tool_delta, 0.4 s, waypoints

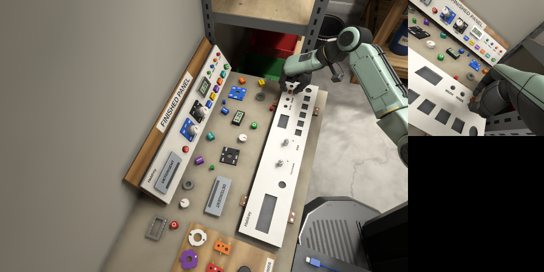R 240 745 625, -2 100 1, -93 -2 37, 7, tips 20 38 148, 21 75 150, 8 52 86, -14 48 78. Camera 1646, -9 85 51, 99 10 0

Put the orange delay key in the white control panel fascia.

R498508489500500504508t500493501i499505500m500500503r500500501
